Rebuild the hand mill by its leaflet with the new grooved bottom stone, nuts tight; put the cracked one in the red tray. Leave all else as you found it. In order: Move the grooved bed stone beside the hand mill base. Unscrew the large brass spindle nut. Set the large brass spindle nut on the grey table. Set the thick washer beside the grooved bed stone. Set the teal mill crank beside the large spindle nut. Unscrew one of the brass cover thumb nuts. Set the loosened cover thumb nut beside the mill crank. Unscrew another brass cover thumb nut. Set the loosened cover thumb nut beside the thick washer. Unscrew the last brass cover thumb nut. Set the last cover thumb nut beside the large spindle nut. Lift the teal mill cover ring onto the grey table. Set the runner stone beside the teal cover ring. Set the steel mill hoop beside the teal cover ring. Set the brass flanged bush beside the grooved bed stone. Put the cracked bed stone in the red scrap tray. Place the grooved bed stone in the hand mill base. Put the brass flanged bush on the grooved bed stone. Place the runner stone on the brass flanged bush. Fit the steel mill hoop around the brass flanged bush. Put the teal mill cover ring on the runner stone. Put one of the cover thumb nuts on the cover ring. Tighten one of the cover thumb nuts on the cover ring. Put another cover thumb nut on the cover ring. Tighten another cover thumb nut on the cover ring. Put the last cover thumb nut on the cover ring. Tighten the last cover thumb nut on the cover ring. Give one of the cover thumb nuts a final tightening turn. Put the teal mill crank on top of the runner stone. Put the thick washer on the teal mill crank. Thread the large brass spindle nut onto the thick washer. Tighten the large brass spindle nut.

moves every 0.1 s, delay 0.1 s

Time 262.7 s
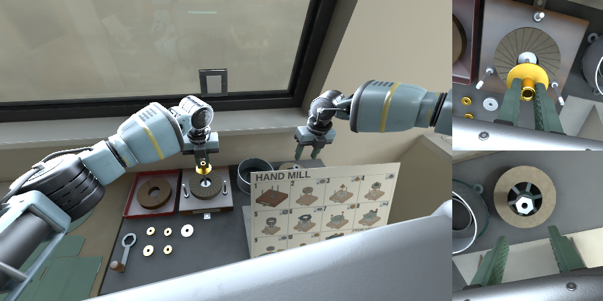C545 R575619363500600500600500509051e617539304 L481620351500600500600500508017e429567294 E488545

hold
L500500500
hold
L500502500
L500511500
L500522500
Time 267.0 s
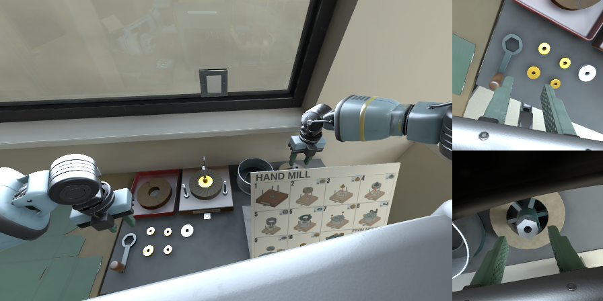C545 R574633368500600500600500508051e611546309 L428625296500600500595500532036e367570246 E488545

L488511488
hold
hold
hold
hold
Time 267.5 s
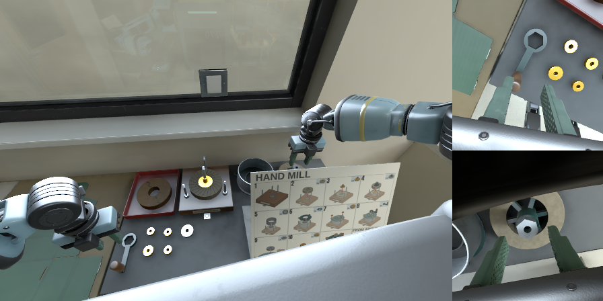C545 R574633368500600500600500508051e611546308 L423628291500600499594500534036e365570242 E488545

R500508501
R499516501
R499520500
R500518501
R500518500
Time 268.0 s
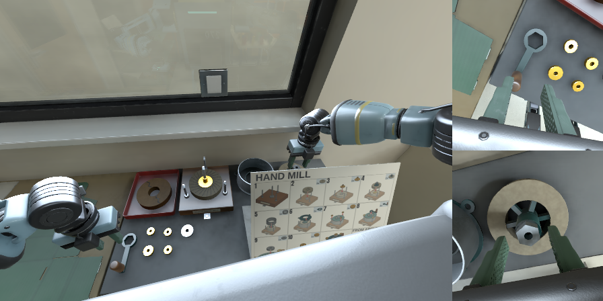C545 R574640368500600500600500508051e609550310 L423628291500600499594500534036e365570242 E488545

R500517500
R500514500
R500511500
R500506500e497500502
hold
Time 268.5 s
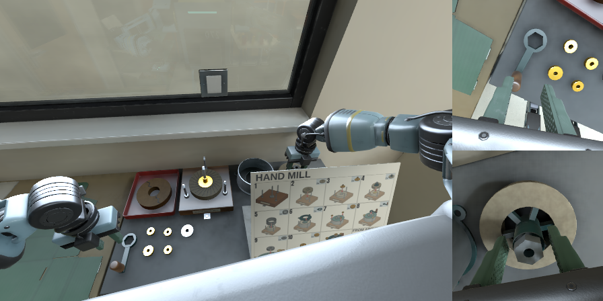C545 R574647368500600500600500508051e607553311 L423628291500600499594500534036e365570242 E488545

hold
hold
R500500500500500500468
hold
hold
hold
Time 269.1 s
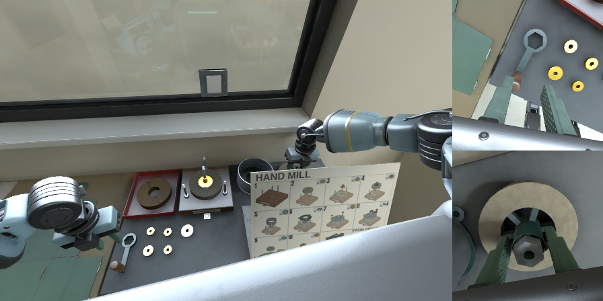C545 R574647368500600500600500508036e607553311 L423628291500600499594500534036e365570242 E488545

hold
hold
R499489500
R497476500
R489457500
R478444498
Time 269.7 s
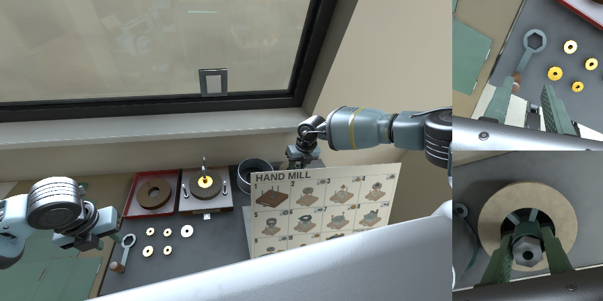C545 R573639367500600499600500508036e608548309 L423628291500600499594500534036e365570241 E488545

R467444495
R460451494e490476505
R453459492e483479509
R449463492e478481511
R446469490e473484512
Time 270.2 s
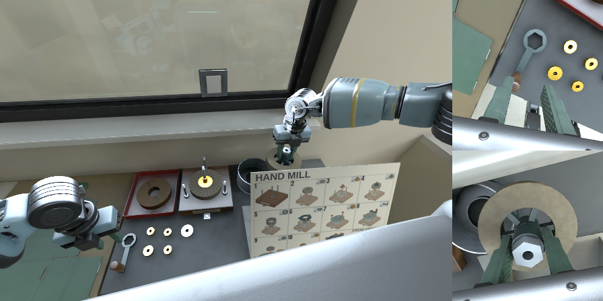C545 R551616364500600499600500508036e603537313 L423628291500600499594500534036e365570242 E488545

R445472491e469486512
R443475490e465488512
R443480490500501500500e463490512
R443482490e460491511
R442483490e457493509
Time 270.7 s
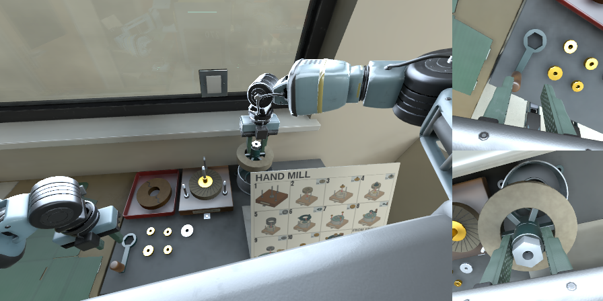C545 R521606359500600499600500508036e583531319 L423629291500600499594500534036e365570242 E488545

R441485489e454494506
R441490489e452497504
R441495489e450501503
R445498490501500501500e452504500
R457502491e461506499
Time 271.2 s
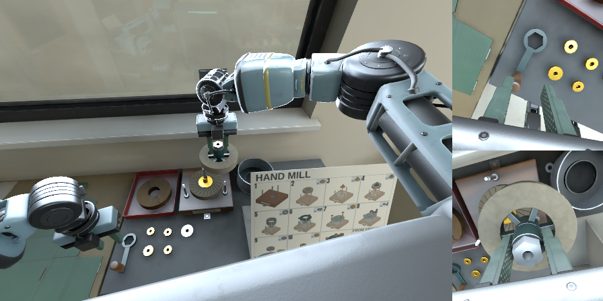C545 R489603353500600499600500508036e558532322 L423629291500600499594500534036e365570242 E488545

R471505494e472506498
R487506497e485506499
R497500500e496501500
Re500498500
hold
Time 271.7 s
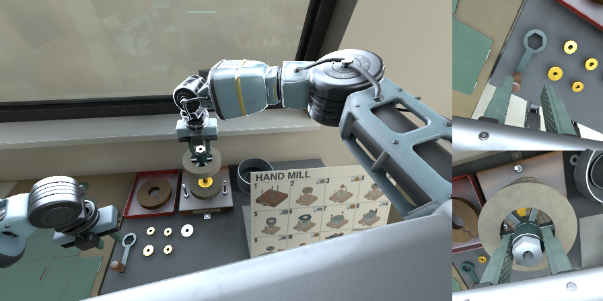C545 R481606352499600499600501507036e550534321 L423629291500600499594500534036e365570242 E488545

R500497499
R500505499
R501515499500500499500
R501520499
R500521500
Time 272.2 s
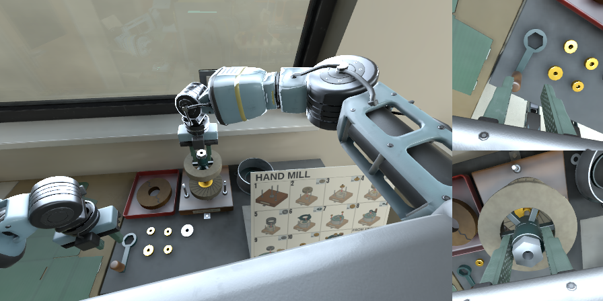C545 R481612352500600500600500507036e549538322 L423629291500600499594500534036e365570242 E488545

R500520500
R501517499
R500511499
R500506499
R500502500
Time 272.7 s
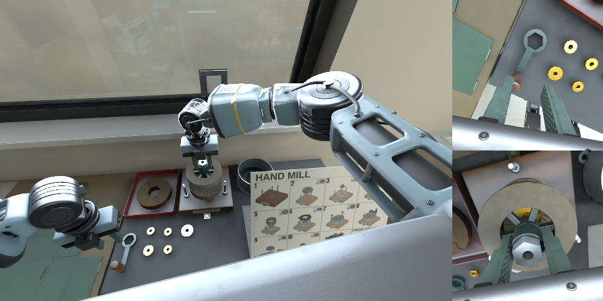C545 R481622352500600500600500507036e548543322 L423629291500600499594500534036e365570242 E488545

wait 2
R500496499
R500498499
R500507499
R500516500
R500518499
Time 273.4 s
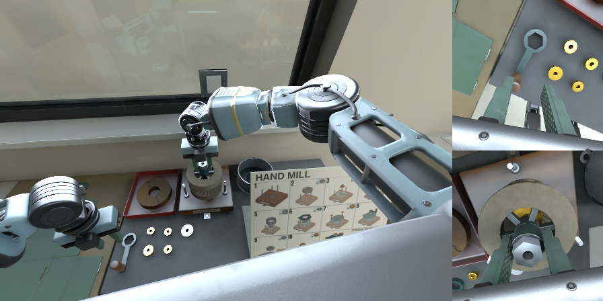C545 R481625352500600500600500507036e547546322 L423629291500600499594500534036e365570242 E488545

R500514500
R500509499
R500506500
R500502500
hold
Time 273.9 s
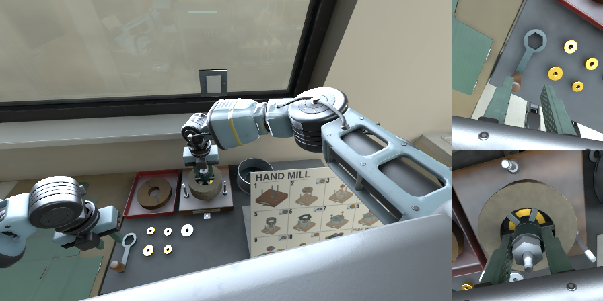C545 R481632353500600499600500507036e546550322 L423629292500600499594500534036e365570242 E488545

hold
hold
R500497500500500500500
hold
hold
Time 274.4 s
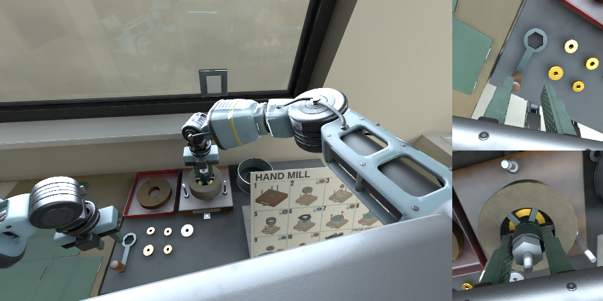C545 R481632352499600499600501507036e546550321 L423629291500600499594500534036e365570242 E488545

hold
R500496500
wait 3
R500496499500500500515
R500500499
hold
hold
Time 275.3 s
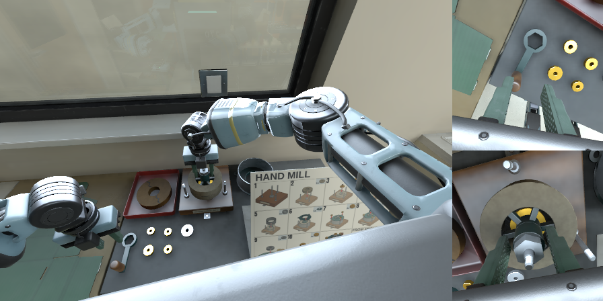C545 R481632353499600499600501507051e546550322 L423629292500600500594500534036e365570242 E488545

hold
hold
hold
R500490500
R500479501
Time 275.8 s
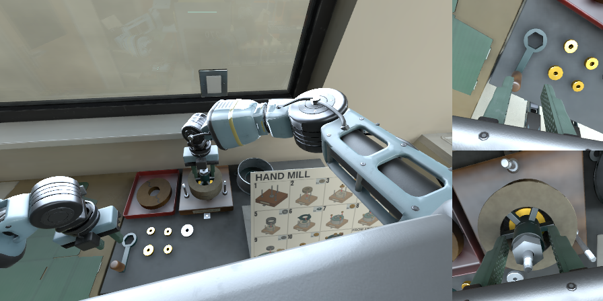C545 R481631352500600499600500508051e546549322 L423629291500600499594500534036e365570242 E488545

R502469501
R509466501500501500494
R526471504500503500500
R545482507500505499494 L500500500
R556496508500506499500
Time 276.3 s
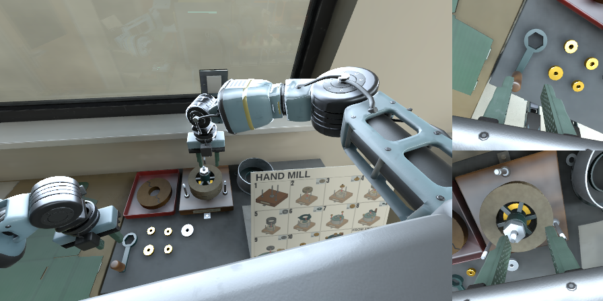C545 R492616354500600500600500503039e559540323 L423629291500600499594500534036e365570242 E488545

R561505509500506500495e551494499
R560513508500506500500
R559515508500507500494
R558519508499507500500
R558521508500506500495
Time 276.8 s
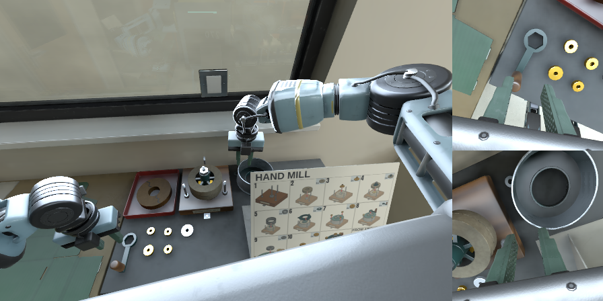C545 R524623359500600500600500491028e585540321 L423629291500600499594500534036e365570242 E488545

R557524508500505499500
R552524507500505499497e529508489
R542522506500505500500e522507491
R529517504
R515511502500502500500
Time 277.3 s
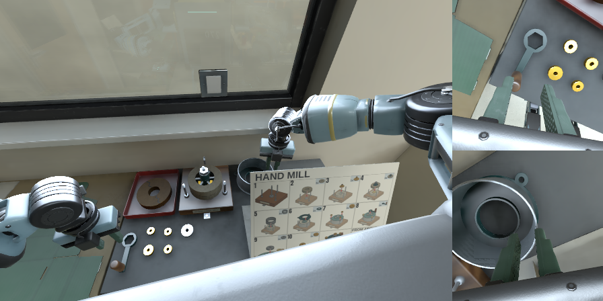C545 R549635362500600500599500483020e599545315 L423629291500600499594500534036e365570242 E488545

hold
hold
R500500500
R500501500
R500509501
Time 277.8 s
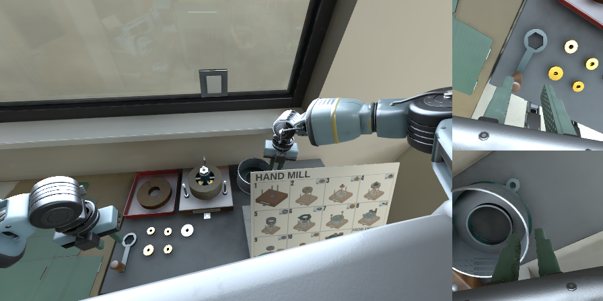C545 R550636362500600500598500482020e600546315 L423629291500600499594500534036e365570242 E488545

R499517501500499500500
R499519501
R499514501
R500507500
hold
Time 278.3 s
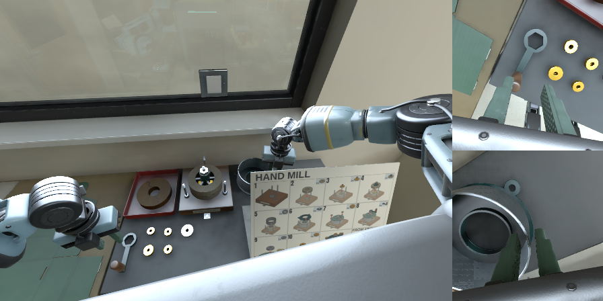C545 R549643362500600500599500483020e597550316 L423629291500600499594500534036e365570242 E488545

hold
hold
R500501500500500500480
hold
R500500500
hold
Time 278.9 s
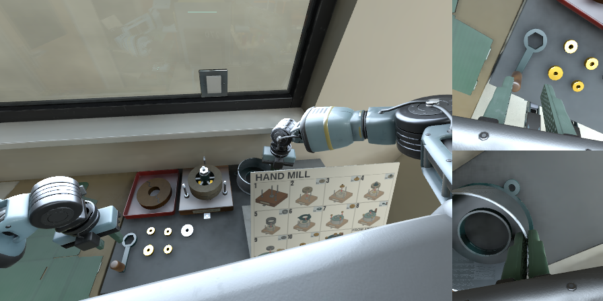C545 R549643362500600500599500483003e597550316 L423629291500600499594500534036e365570242 E488545

hold
hold
R500489500
R499476499500501499500
R494460496500503500500
R489449490500506501500
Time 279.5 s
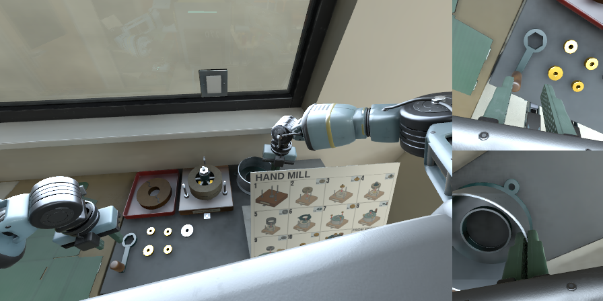C545 R549637362501600500598499482003e599545315 L423629291500600499594500534036e365570242 E488545

R482447483501510501500e507470495
R476451477501514501500e502471496
R469459472500518501500e496476499
R463464471500521502500e490479502
R458473470500524502500e482482505
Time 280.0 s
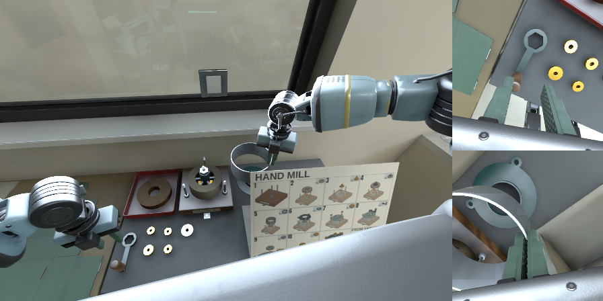C545 R537612350500600501591500458003e599531314 L423629291500600499594500534036e365570242 E488545

R453477471501526502500
R449484473502528501500
R446491475502530501500
R444497481502531502500e453492510
R444502488502532502500e448495508
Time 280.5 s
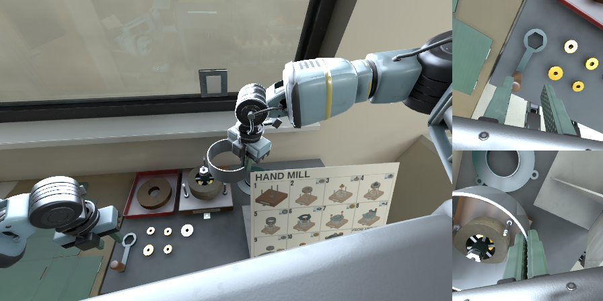C545 R510603336499600503558502418003e579524319 L423629291500600499594500534036e365570242 E488545

R444509494502532502500e444502506
R447515498503529501500e446508503
R460519501503521501500e458511502
R477519502502512501500e474512501
R491513502501506501500e489508500
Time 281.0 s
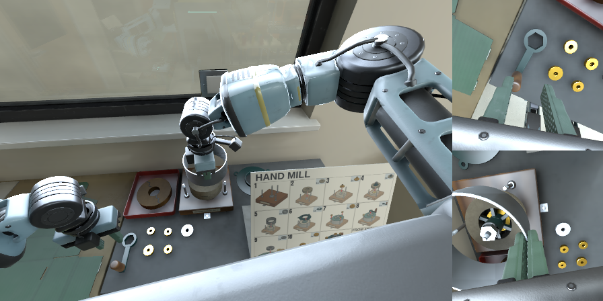C545 R484610334500600505512505401003e555529321 L423629291500600499594500534036e365570242 E488545

hold
hold
R500500500501500500500
hold
R500500500
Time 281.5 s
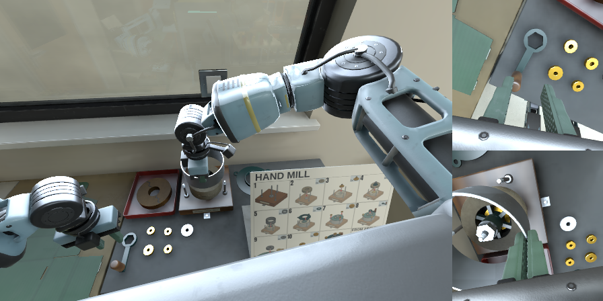C545 R483613334499600505509505401003e553529321 L423629292500600499594500534036e365570242 E488545

R500508501500500501500
R499518501499500502500
R499527501499500502500
R499531501
R500531500
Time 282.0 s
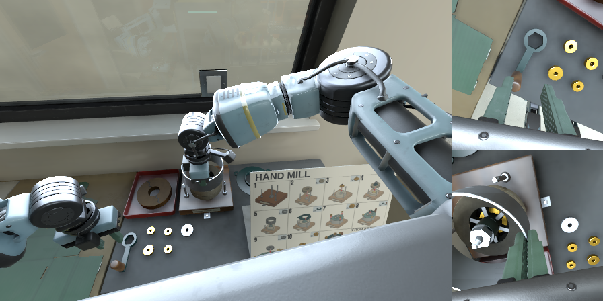C545 R482622335497600503509503400003e553537322 L423629292500600499594500534036e365570242 E488545

R500528500
R500519500
R500512500
R500507501
R500507500
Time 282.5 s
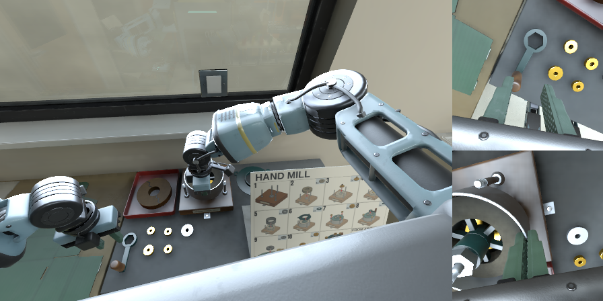C545 R482633335497600503508504400003e551543323 L423629292500600499594500534036e365570242 E488545

hold
R500500500
hold
hold
R500501500500500500517
hold
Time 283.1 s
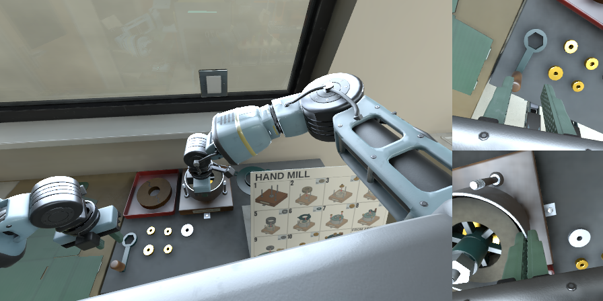C545 R482635335497600503508504400003e551544323 L423629292500600499594500534036e365570242 E488545

hold
hold
hold
hold
R500491501
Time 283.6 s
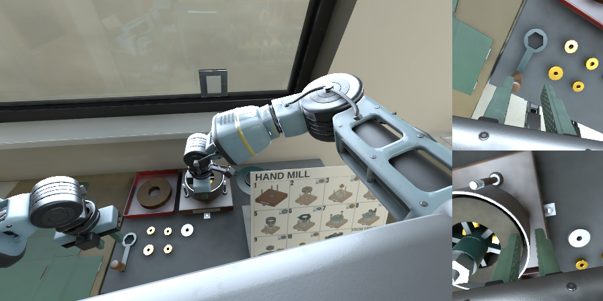C545 R482635335497600504508504400020e551544323 L423629292500600499594500534036e365570242 E488545

R503481502500499500511
R514479509499496500500
R528486516499492499524e525488502
R539496524499488499500e532494502
R545504528499486499519e535502502
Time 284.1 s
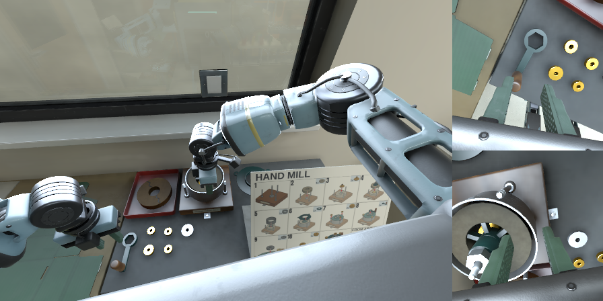C545 R490627340498600503517503402048e561538323 L423629292500600499594500534036e365570242 E488545

R548511530499486499500e536508500
R547515529499486499517e532510499
R546517529499486499500e528512498
R545521527499486499515e524515497
R544523528500487499500e520516496
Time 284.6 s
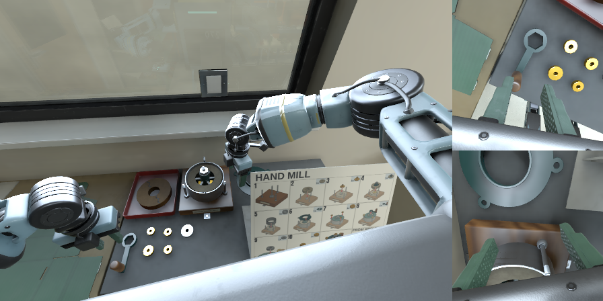C545 R516634355499600501542501409087e577544322 L423629291500600499594500534036e365570242 E488545

R540526525500488499505e515518497
R529527518499491499500e508519498
R518522511500494500500e502515499
R507511506e500507499
hold
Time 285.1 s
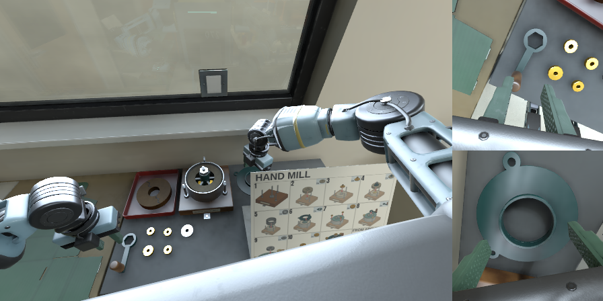C545 R532647365500600500557500418098e581552321 L423629291500600500594500534036e365570242 E488545

R500501499
hold
R500501500
R500507500
R500513499499500499500
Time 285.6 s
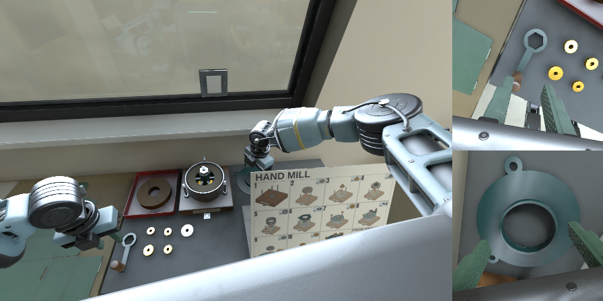C545 R532648365500600501557501418098e581553321 L423629291500600499594500534036e365570242 E488545

R500516499
R500515500
R500513499
R500509500
hold
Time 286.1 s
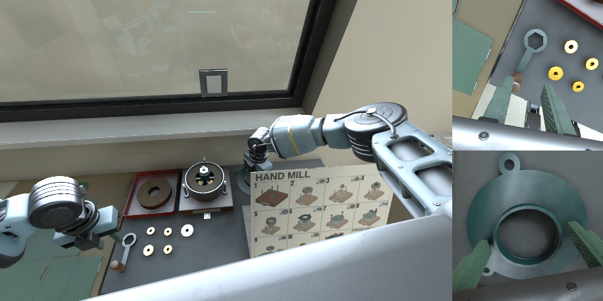C545 R532655365501600500557499418098e579558321 L423629291500600499594500534036e365570242 E488545

hold
hold
R500500500500500500475
hold
hold
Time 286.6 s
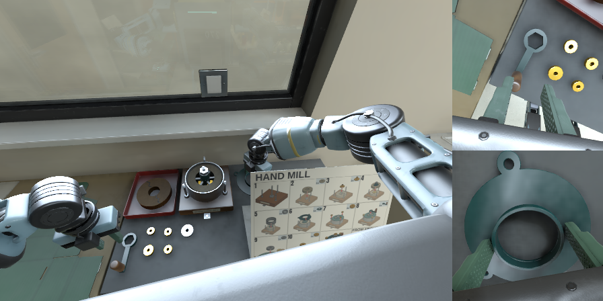C545 R532656365501600500557500418084e578558321 L423629291500600499594500534036e365570242 E488545

hold
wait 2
R500489500
R498477500500499500500
R492460499500496501500
R485450496500491500500
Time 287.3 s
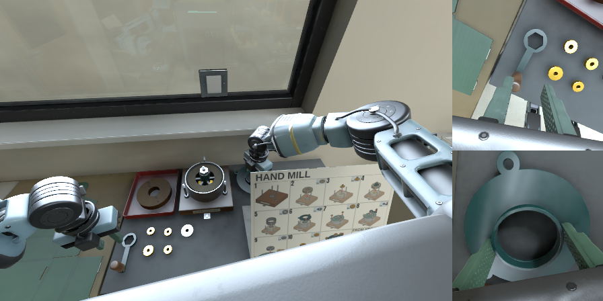C545 R531649365501600500558500418083e581553321 L423629291500600499594500534036e365570242 E488545

R476446495500486500500
R469450493499482500500e488471502
R463455491499479500500
R458457490500476500500
R454463489500473500500
